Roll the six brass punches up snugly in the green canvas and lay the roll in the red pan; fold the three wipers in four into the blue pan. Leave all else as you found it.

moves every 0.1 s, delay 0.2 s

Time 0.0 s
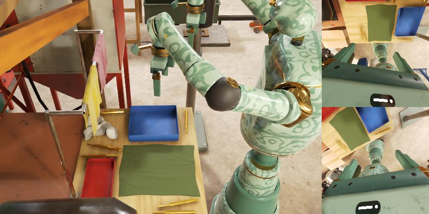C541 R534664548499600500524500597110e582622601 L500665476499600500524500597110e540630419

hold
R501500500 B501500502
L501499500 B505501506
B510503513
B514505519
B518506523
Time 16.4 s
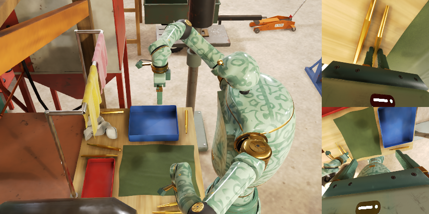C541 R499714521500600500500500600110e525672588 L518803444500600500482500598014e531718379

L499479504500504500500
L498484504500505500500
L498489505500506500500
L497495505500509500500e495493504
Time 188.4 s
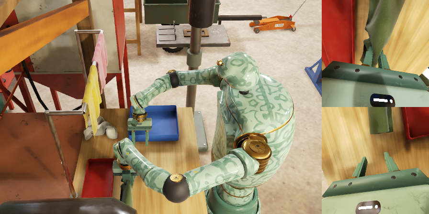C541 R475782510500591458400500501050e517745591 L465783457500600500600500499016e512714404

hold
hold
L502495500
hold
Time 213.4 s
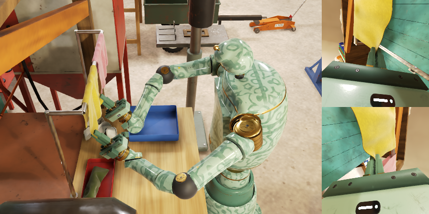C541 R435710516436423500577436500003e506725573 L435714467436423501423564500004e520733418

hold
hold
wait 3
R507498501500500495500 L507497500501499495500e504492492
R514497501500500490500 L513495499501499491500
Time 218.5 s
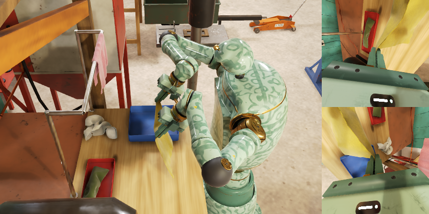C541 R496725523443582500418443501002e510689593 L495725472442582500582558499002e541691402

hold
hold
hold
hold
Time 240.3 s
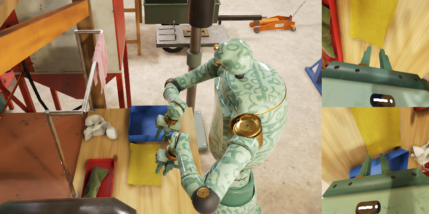C541 R498785523462593500407462500025e517759592 L498785471462593500593538500024e536729401

R505497496499513496505e484474495 L479497505499513496506
R505497495499515495500e484470493 L476498506499515496500
R505497494498515495503e487472493 L477498506499515496500
R505497494498515496500 L478497506499515496500
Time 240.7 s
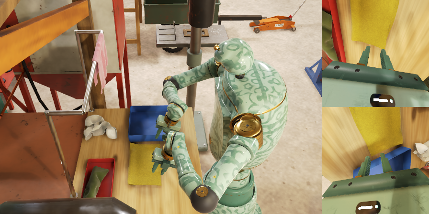C541 R499785522466594504407466512030e512750590 L492785473466594503593534488030e533728403

R504498495498515495500 L479498506499515496504
R503499494498515495500 L480499507498515497500
R503499494499515496505 L482499508499515497503
R503499494499514496500 L484499507499515496500
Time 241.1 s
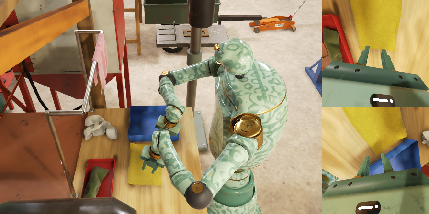C541 R501784520474596508410473535033e509742586 L482784476474596508590527466034e528728407

R503499493498514495500 L486499506498515496500
R503500493498515495500e499497492 L488499508498515496500
R502500493498515496503e499498492 L490500508499515496504
R502500493498514497500e500497493 L492500508499514498500
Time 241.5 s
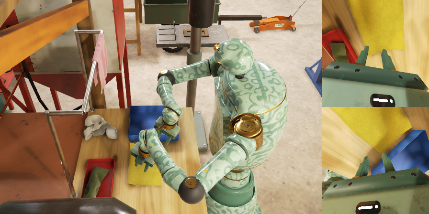C541 R502784516483598511419480555038e508739582 L475784479483598511581520445037e523728413

R501500492498514498500e500498494 L493500508498514499500
R500501492497514499500 L493501508497514499500
R499502492497514499500 L493502508497514499500
R498502492497514499500 L493502508497514499500
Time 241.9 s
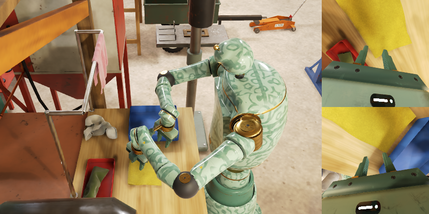C541 R502784513489599511433485573041e508738579 L472785483489599511567515427041e519729418

R498503491497514499503 L494503509498514499503
R497504491497513499500 L495503510498514499500
R496504491497514499503 L495504510497514499500
R496505491497514499500 L495505510497513500500
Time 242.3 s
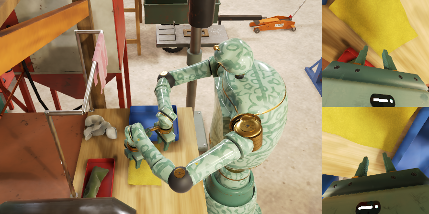C541 R501785509493599509450489586044e508738576 L469786487494599509550511414044e515730425

R496505491498514499500 L496505511498514500500
R495505491498514499500e503507493 L497505511498514499500
R494506490497514499500e504508494 L497506511497514499503
R494507490497513499500 L497507511497513499500
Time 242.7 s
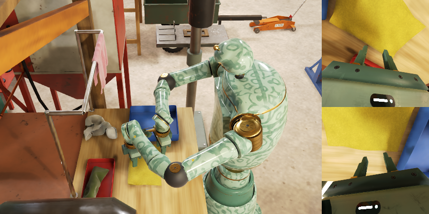C541 R499788505497600506470493595045e508739573 L466788491497600506530506405044e512732431

R493507490497514499503 L498506512498514499500
R493507490497514499500 L499507511498514499500
R493506491497513500500 L499507511498513499500
R496504494498508500500 L500504507499508500500
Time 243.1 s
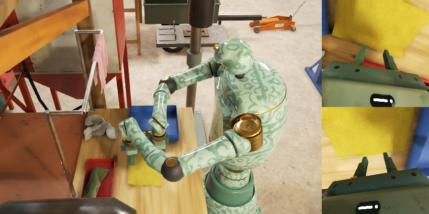C541 R495791501500600502491498600048e510741570 L465791496500600502509502400047e510734439

hold
L501499500
hold
hold
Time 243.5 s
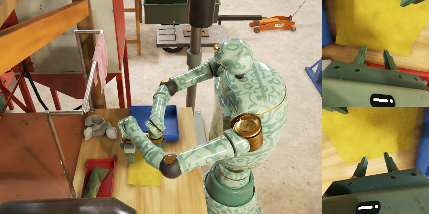C541 R494793498500600500501500600048e510742569 L465793499500600501499501400047e509735441

hold
hold
R502506501 L501506501
R503513501 L501513501
R503515501 L502515501
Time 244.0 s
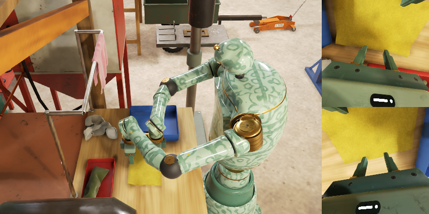C541 R494794499500600500500500600048e510742569 L465794499500600501500501400047e510735441

R503513501 L502513501
R502510501 L501510501
R501507501 L501508501
R501506500 L501506500
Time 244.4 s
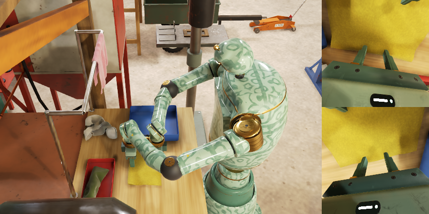C541 R495800499500600500500500600048e512746570 L466800499500600501500501400047e510739442

R501505500 L500505500
R501504500 L500504500
R500504500 L501503500
L501502500
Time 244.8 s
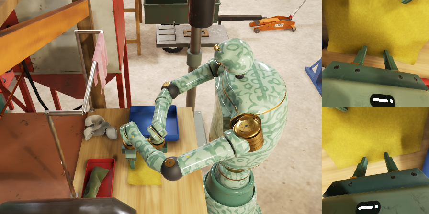C541 R495802499500600500501500600048e512748570 L466803499500600501500501400047e511740442

R500502500
R500502500 L500502500
hold
hold
R500502500500500500495 L500501500500500500496
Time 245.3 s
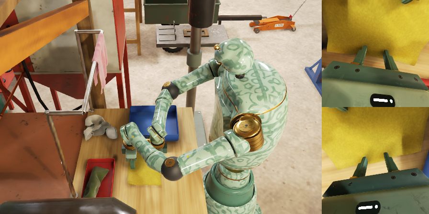C541 R495803499500600500500500600048e513748569 L466803499500600500500500400047e511741442

hold
hold
hold
R500502501500500500496 L501502500500500500495
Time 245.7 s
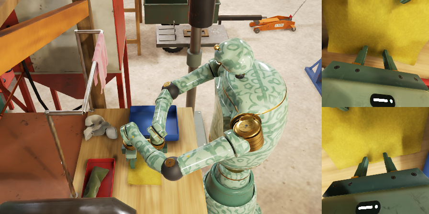C541 R495803499500600500500500600043e512748569 L466803499500600500500500400043e511741442

hold
hold
R500502500
R500502500500500500496 L500501500500500499496
hold
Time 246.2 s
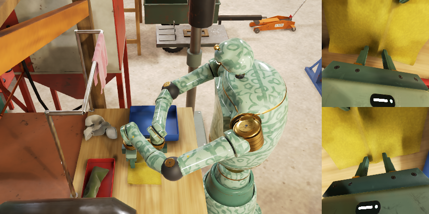C541 R495803499500600500500500600039e512748569 L466803499499600500500500400039e511741442

hold
hold
R500502500500500500495 L501502500500500500496
hold
hold
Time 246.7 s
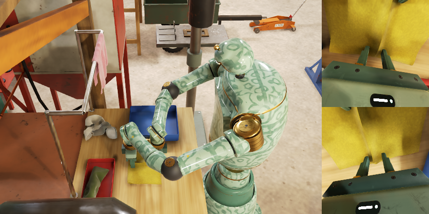C541 R495803499500600500500500600031e512748569 L466803499500600500500500400032e511741443

hold
R500502501500500500496 L500501500500500500495
hold
hold
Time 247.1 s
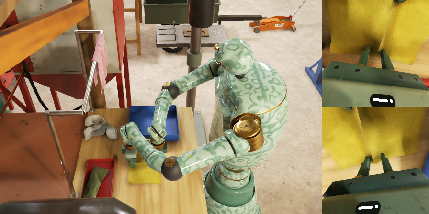C541 R495803499500600500500500600027e512748570 L466803499500600500500500400027e511741443

hold
R501502500500500500496 L500502500500500500496
hold
hold
hold
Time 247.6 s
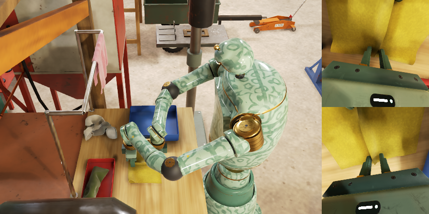C541 R495803499500600500500500600024e512748570 L466803499500600500500500400023e511741443

R500502500500500500495 L501501500500500500496
hold
hold
hold
hold
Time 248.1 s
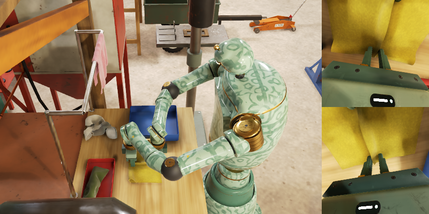C541 R495803499500600500500500600019e512748570 L466803499500600500500500400020e511741442

hold
R500502500500501500496 L500502500500500499495
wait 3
R501502500500500500495 L501501499500500500496
hold
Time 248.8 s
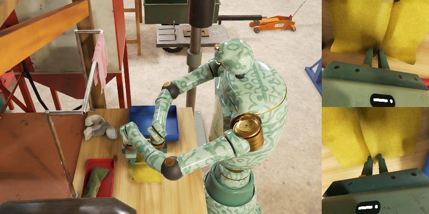C541 R495803499500600500501500600016e512748570 L466803499500600500500500400015e511741443

L500502500
hold
R500502500500500499495 L500501500500500500497
L500501500500500500497
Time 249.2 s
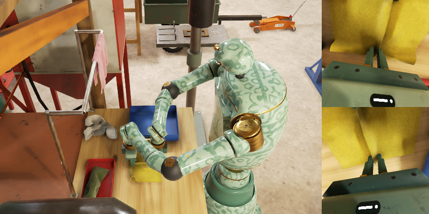C541 R495802499499600500501500600013e512748570 L466803499500600500500500400012e511741443

hold
hold
R501503501500500500494 L500502500500500500497
R501503501500500500494
L501501500500500500504
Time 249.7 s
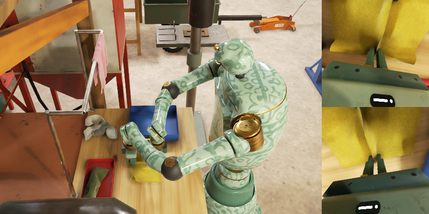C541 R495802499500600500501500600009e512747569 L466803499500600500500500400002e511741443

hold
L500502500500500500495
hold
hold
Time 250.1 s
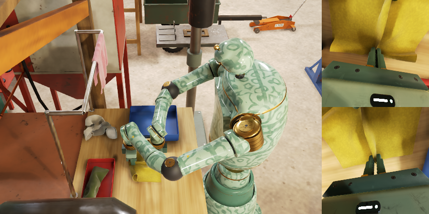C541 R495802499500600500501500600009e512747570 L466803499500600500500500400002e511741442

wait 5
R500501500 L500499500
R500498500 L500496500
R501496500 L500493500
R501494500 L501491500
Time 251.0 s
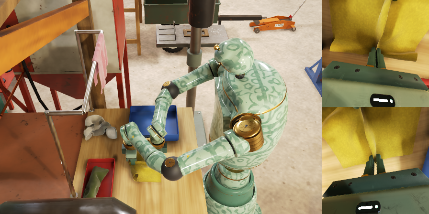C541 R495801499500600500501500600007e512747569 L466802499500600500500500400002e511740442

R501492500 L501490500
R501490500e499498501 L500490500
R501489500 L500489500
R500488500500499500490 L500488500
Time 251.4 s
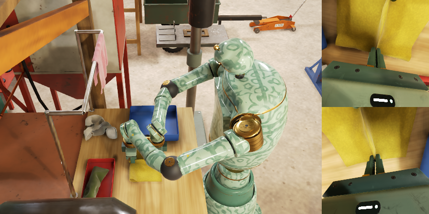C541 R495798499500600500501500600005e511746570 L466798499500600500500500400002e510738442

R500487500 L500487500
R501487500 L501487500
R500486501 L501486500
R500485500 L500485500
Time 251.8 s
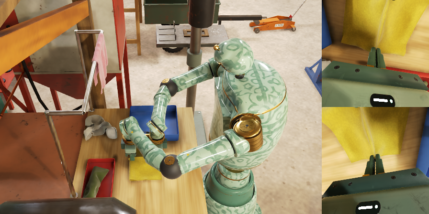C541 R495793499500600500500500600004e510742570 L466793499500600500500500400002e509735441

R501484500 L500484501
R501485500 L500485500
R500491500 L500490500
R500496500
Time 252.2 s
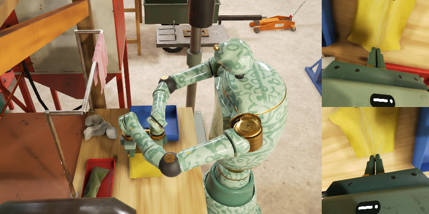C541 R495786499500600500500500600004e509737570 L466786499500600500500500400002e509731440

hold
L501500500
R501499500 L501499500
R501490500 L501490500
R500480501500499500500 L500479500500499500500
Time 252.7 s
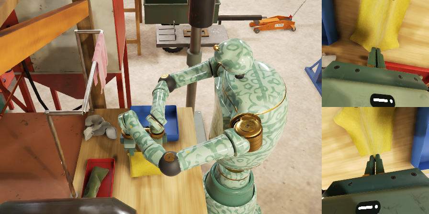C541 R495785499500600500500500600004e508737570 L465785499500600500500500400002e509730440

R500475501 L500475500
R501475502500499500500e497485500 L500476501500499500500
R500477502 L500477501500498499500
R500480503500499500500 L501479501
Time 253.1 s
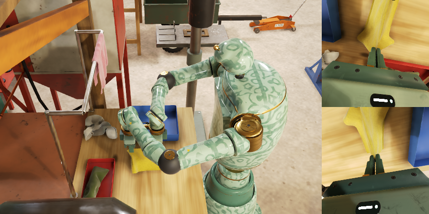C541 R495776499500600500499500600004e507730571 L465777499500600500501500400002e508724440

R500482503500498500500 L500482501500499500500
R500484503500498500500 L500484502500498500500
R500486505501494500500 L500486503500494500500
R499487509501490500500 L501487504500490500500
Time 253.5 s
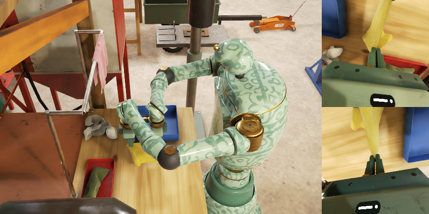C541 R495768501500600500497500600004e506724572 L465768500500600501503501400002e507719441

R498488514501488500500 L501488506501488501500
R498489518502487500500 L500489509501488501500
R497489522502487500500e498498517 L500489510501488500500
R496490525501488500500 L500489511501488500500
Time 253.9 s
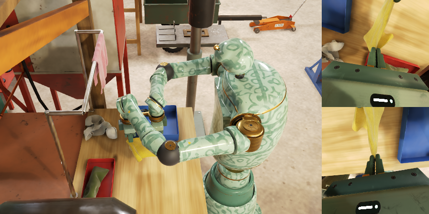C541 R494762506499600501479499598004e505721576 L465762503499600502520502402002e507714442

R496491527501488500500 L501491513501488500500
R495491529502488500500 L501492514501488501500
R495493529502488500500 L501493514501487501500
R495495529501488500500e502503524 L501494514501487500500
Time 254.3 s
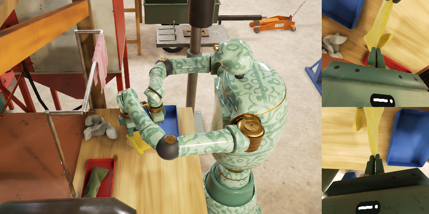C541 R493758517499600502464497593004e505720587 L465759507499600503536503407002e506711446

R495496528501487500500e502505522 L500495514501488500500
R496498526502487501500e503500522 L500497514501488501500e499492510
R495499524502487501500e503496521 L501498513501487501500
R495498524502487502500 L501498513501487502500
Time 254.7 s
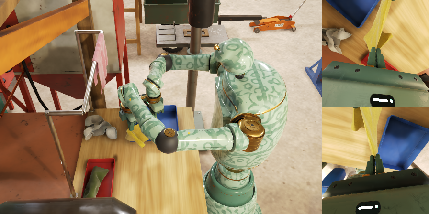C541 R490756529498600503446496584004e506721597 L466757514498600504553504415002e506707451

R495500524502487502500 L502500514501486502500
R495500523501487502500e506499521 L502499514501486503500
R495500523501486502500 L503500514501487503500
R495499523502486502500 L504499515501487502500
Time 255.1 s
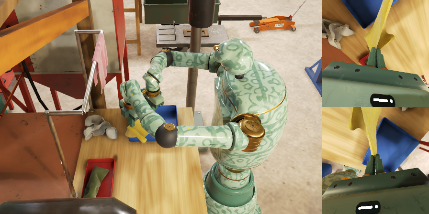C541 R488756541493600505429492570004e508721607 L466756521493600505571508431002e505705454

R494500523502486502500 L504500515501486502500
R494500523501486502500e508502520 L504500515501486502500
R494500523501487502500 L505499516501487502500
R494499523502487502500 L506499516501487503500
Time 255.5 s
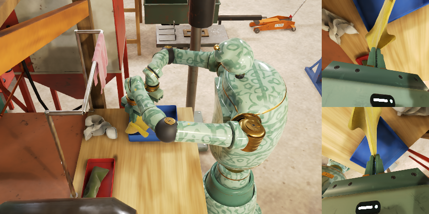C541 R485756550489599505417488555004e512723616 L468757526490599505583511445002e505703459

R494500523502486502500 L507500517501486503500
R493500523501486502500 L507500517501486502500
R493501523501487502500e511506518 L508500517501486502500
R493501523502487502500 L508500518501486502500
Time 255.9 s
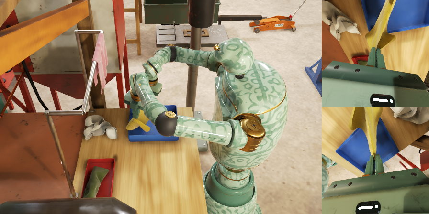C541 R482756560485599504408485536004e516726623 L470756534485599504592515464002e506700465

R493500522502486502500 L508500518501486502500
R493500522501486502500 L509501518501487502500
R493501523501486503500 L509500519501487502500
R493501522501487503500 L508500518501487502500
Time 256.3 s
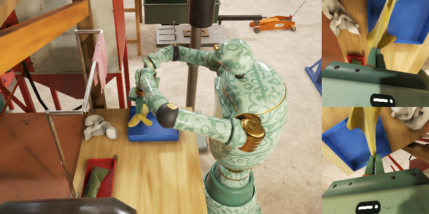C541 R479756572482598502403482513004e521730630 L474757543481598501597519487002e507697473

R495501514501492501500 L506500511501491502500
R499500505501497500500 L503500503
hold
hold
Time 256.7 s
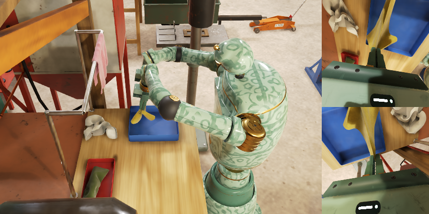C541 R477757578479598500402479500004e525733633 L477757548479598500598521500002e509695479

hold
R498503501500500505500 L498503500500501505500
R495508500500500511500 L495507499500501510500
R495509500500500513500e510527499 L494509498499500512500
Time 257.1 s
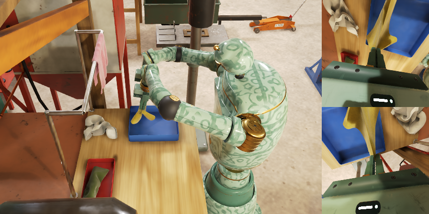C541 R476757578478598500402478500004e525735633 L477757548478597500597522500002e509695479

R495509500500500513500 L495508499499500513500
R495508500500501512500 L495508499500500513500
R495508500500500512500 L495509499500500513500
R495508500501500513500 L494508499499501512500e502496504
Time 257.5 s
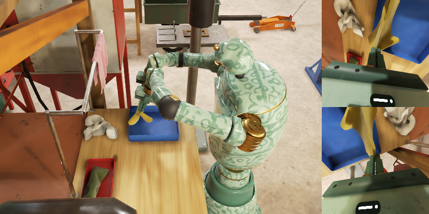C541 R474761578461592500408461500004e530746633 L474761549460592500592540500002e509695479

R496508501501500513500 L495508500499501512500
R496508501500500513500 L496508500500500513500
R496508501500500513500e519524498 L495507499500500513500
R496507501500500513500e519522499 L495507499499500512500
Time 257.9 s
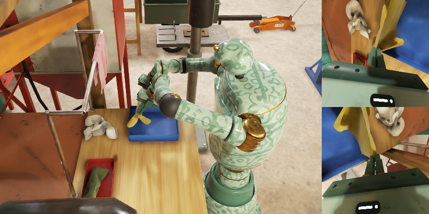C541 R472765578444583500417444500004e536756633 L472765549444583500583556500002e510694481

R495507501500500513500e519517502 L496508499499500512500
R495508501500500512500e519513503 L496508499500500512500
R496506501500500512500e512506502 L496507499500500512500e499510507
R498503500500500508500e511505504 L498504499499500508500e498510503
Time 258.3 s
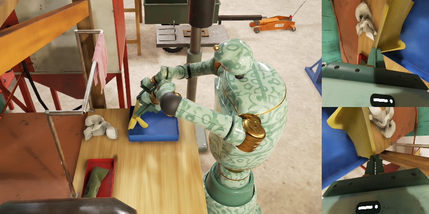C541 R469769579429571500429429500004e544764633 L470769549429571501571571500002e510695485

hold
hold
hold
hold
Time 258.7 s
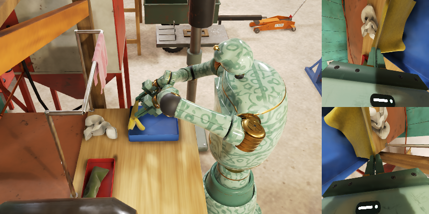C541 R468770578423564500436423500004e547766633 L469770549423564501564577500002e510698486

R501505501 L500505499
R501510501 L501510499e497512499
R501511500 L501511499e495517496
R501510500 L501509499e496515497
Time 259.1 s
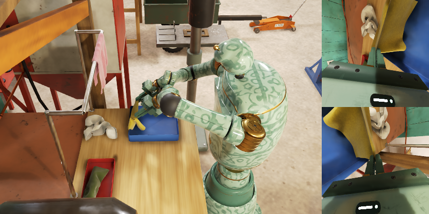C541 R469772579423564500436423500004e548766634 L469772549423564501564577500002e509700486

R501509500 L501508499
R502506501 L502506499
R504505501 L504505499
R506504500 L506504499500500499500e498508497
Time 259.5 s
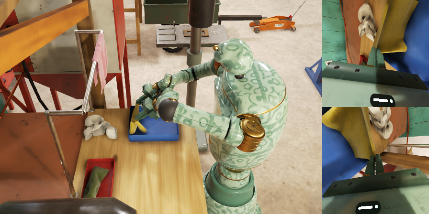C541 R469776579423564500436423500004e550767634 L469776549423564501564577500002e508705486

R509503500500500499500 L508504499e497512495
R511502500 L511503499e498509497
R512502501500501499500 L512502499
R512502501 L512502499499499499500
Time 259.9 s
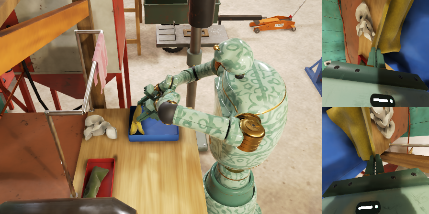C541 R472778578424565500435424500004e552767635 L472778549424565501565576500002e508709485

R512502500501500498500 L512502499499499498500
R512501500501500497500 L512501499500500497500
R511501501500500497500 L511501499500500496500
R511501501500500497500 L511501499500500496500
